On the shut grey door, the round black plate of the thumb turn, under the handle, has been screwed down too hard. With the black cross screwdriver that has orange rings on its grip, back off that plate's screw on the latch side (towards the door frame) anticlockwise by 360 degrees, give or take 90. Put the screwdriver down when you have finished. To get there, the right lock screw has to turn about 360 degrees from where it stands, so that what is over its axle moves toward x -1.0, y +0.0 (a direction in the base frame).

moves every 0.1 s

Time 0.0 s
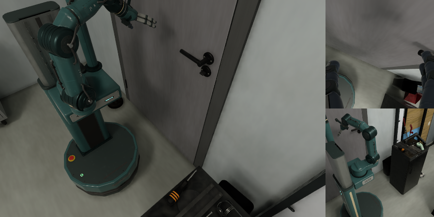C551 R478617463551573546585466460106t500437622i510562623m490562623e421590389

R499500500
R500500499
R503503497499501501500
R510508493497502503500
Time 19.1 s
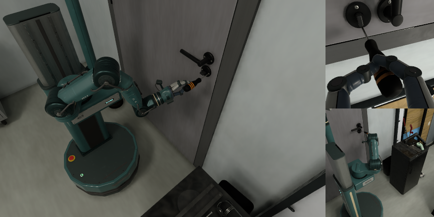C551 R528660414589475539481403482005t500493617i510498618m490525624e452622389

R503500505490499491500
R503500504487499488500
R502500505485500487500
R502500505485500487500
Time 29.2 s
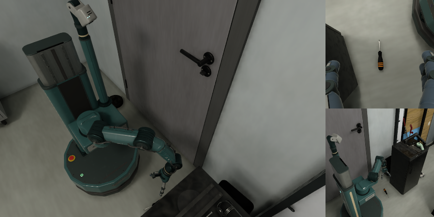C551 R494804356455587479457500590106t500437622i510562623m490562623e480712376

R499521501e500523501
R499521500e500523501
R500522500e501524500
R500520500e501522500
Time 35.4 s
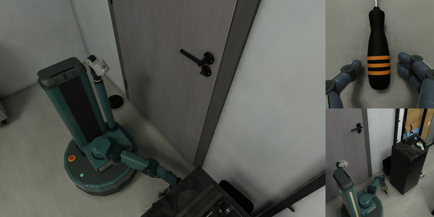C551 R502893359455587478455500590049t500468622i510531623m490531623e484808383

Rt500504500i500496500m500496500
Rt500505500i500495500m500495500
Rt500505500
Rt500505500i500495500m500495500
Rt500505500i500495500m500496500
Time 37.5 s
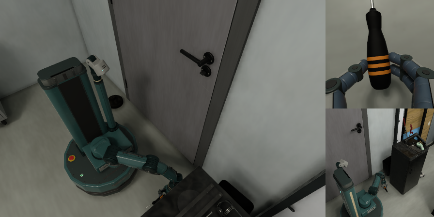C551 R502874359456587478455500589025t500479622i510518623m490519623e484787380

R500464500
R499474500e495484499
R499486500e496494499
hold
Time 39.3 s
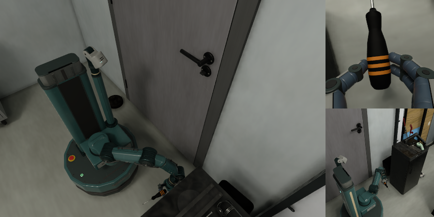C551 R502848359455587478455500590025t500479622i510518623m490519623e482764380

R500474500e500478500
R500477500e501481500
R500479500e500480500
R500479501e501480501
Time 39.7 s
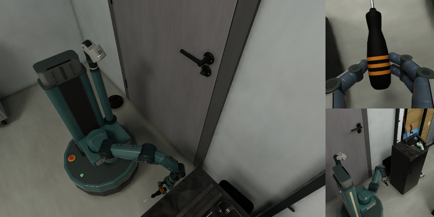C551 R502838359455587478455500590025t500479622i510518623m490519623e482754380

R499480501e501481500
R499478500e500480500
R500478500e501480500
R500478500e500479500
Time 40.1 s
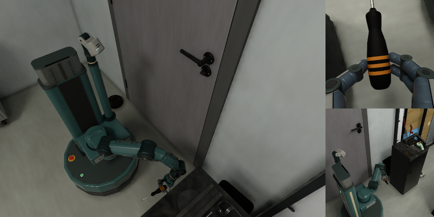C551 R502829359455587478455500590025t500479622i510518623m490519623e482745380

R499477500e501479500
R499478500e500480500
R500479500e500482500
R500479500e500482500
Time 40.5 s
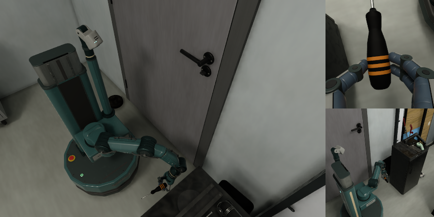C551 R502819359455587478455500590025t500479622i510518623m490519623e482736380

R499479500e501481500
R499478500e501480500
R499478500e501480500
R499477500e501478500
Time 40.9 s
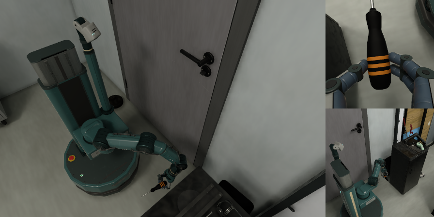C551 R502810359455587478455500590025t500479622i510518623m490519623e482726380

R499478500e502479501
R500483501e501485501
R500483501e500486500
R499479500e500481500
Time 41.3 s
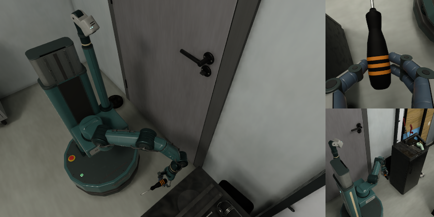C551 R502802359455587478455500590025t500479622i510518623m490519623e482718380

R499478500t500523491i500480492e501480500
R499478500e501480500
R499478500e501480500
R499478500e500480500
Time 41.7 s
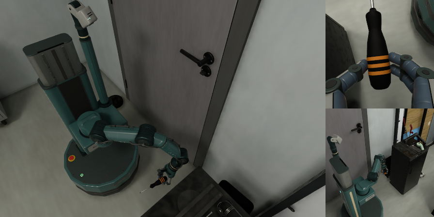C551 R502793359455587478455500590025t500479622i510517623m490518623e482709380

R499478500e500480500
R500477500e500479500
R500476500e501478500
R499477500e501478500
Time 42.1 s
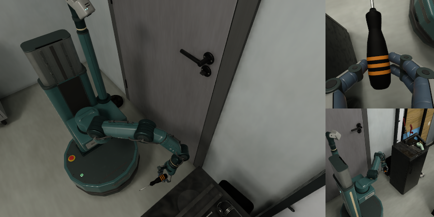C551 R502783359455587478455500590025t500479622i510517623m490518623e482699380

R499477500e501480500
R499477500e500480500
R499478500e500479500
R499478501e501479501
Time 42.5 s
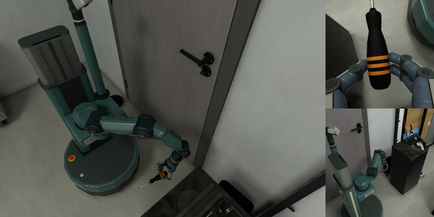C551 R502774359455587478455500590025t500479622i510517623m490518623e482690380

R499478501e502480501
R499480500e502483500
R499484500e501485500
R499487500e502488500
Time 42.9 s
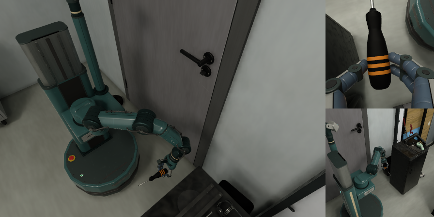C551 R502766359455587478455500590025t500479622i510517623m490518623e482681380

R499490500
R499493500e500496500
Re500499500
hold
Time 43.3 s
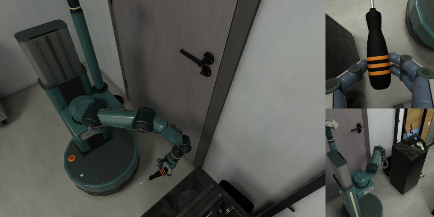C551 R502763359455587478455500590025t500479622i510517623m490518623e482679380

hold
hold
R499497500
R499492500e501495500
R499486500e502487501
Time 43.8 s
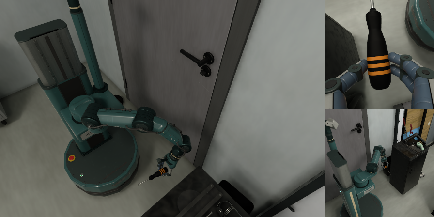C551 R502762359455587478455500590025t500479622i510517623m490518623e482678380

R499480501e501482501
R499476501e500479501
R499476500e500480500
R499479500e500482500
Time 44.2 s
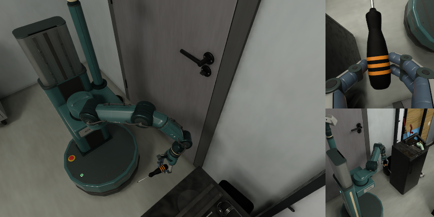C551 R502753359455587478455500590025t500479622i510517623m490518623e482668380

R499480500e501483500
R499480500e500482500
R499479500e500481500
R499477500e501479500
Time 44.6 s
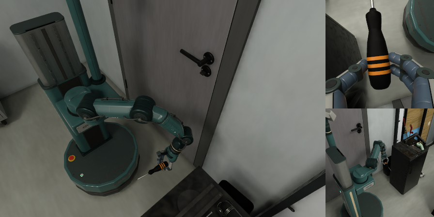C551 R502744359455587478455500590025t500479622i510517623m490518623e482660380

R499476500e501478500
R499477500e502478501
R499479500e502480501
R499480501t500523491i500480491m500480492e500482500
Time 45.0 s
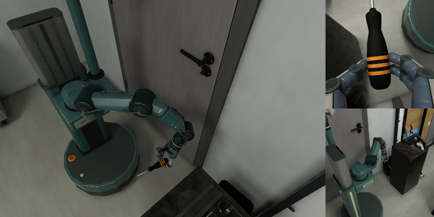C551 R502734359455587478455500590025t500479622i510517623m490518623e482650380

R498480500e500483500
R498483500e500486500
R499489501e501490500
hold
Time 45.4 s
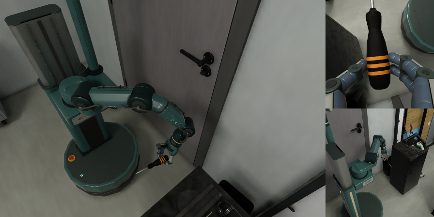C551 R502728359455587478455500590025t500478622i510517622m490518622e482643380

hold
hold
hold
hold
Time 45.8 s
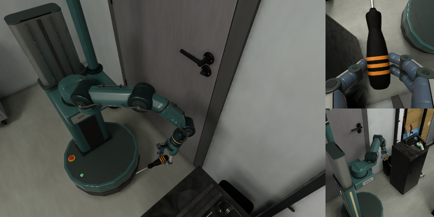C551 R502728359455587478455500590025t500478622i510517622m490518622e482643380

R496492495498509498500
R493485491496518496500
R493480488496525495500
R494478487495530493500
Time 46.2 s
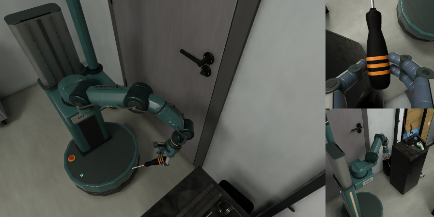C551 R500722355456589487483507598025t500478622i510517622m490518622e480639376

R496478487495532492500
R497479487495533492500
R499480488495533492500
R499481487495533493500
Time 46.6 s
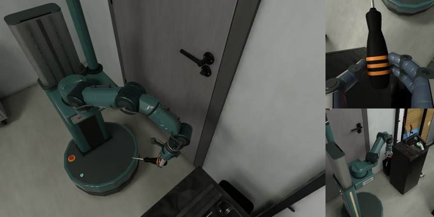C551 R500714350463593498528513595025t500478622i510517622m490518622e474632369

R501482487496533493500
R502482487496533492500
R503482486497533492500
R503482486498533493500
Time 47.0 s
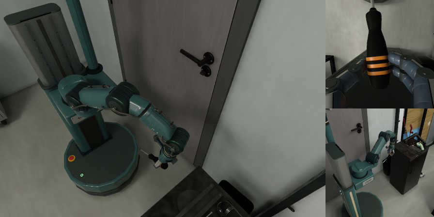C551 R502706344477597510576511564025t500478622i510517622m490518622e469627363

R504482485498533493500
R504482485498533493500
R504482484499533493500
R504482483500533493500
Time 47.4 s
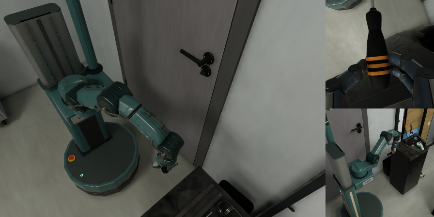C551 R505698337494599516598503519025t500478622i510517622m490518622e464623359

R505482482501533492500
R505483482502533492500
R504483481503533492500
R504483481504533492500
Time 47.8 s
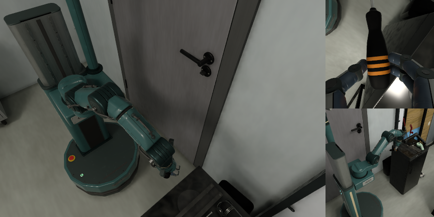C551 R508692330512598517597493475025t500478622i510517622m490518622e458620355

R505483480504532492500
R505485479505532492500
R504487478506530491500
R503490478506529491500
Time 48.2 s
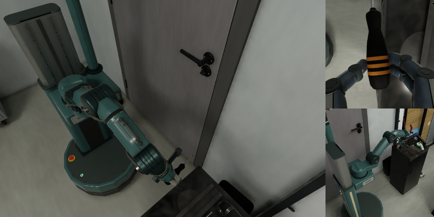C551 R511685319533593514568486428025t500478622i510517622m490518622e454618352

R502494477506528491500
R502499477506527491500
R502510480506523492500
R502520484505517494500
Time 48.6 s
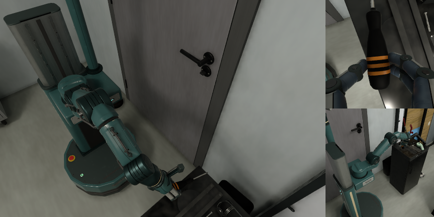C551 R513688310548587508536489407025t500478622i510517622m490518622e451620349

R500522490503510496500
R499519497
R499514501
R499510501
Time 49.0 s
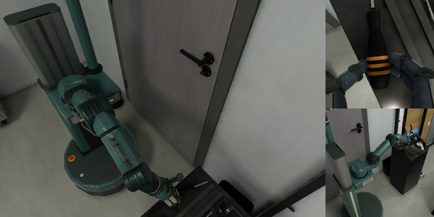C551 R514696308550586506530490405025t500478622i510517622m490518622e452623346

R499506500
R498505500
hold
hold
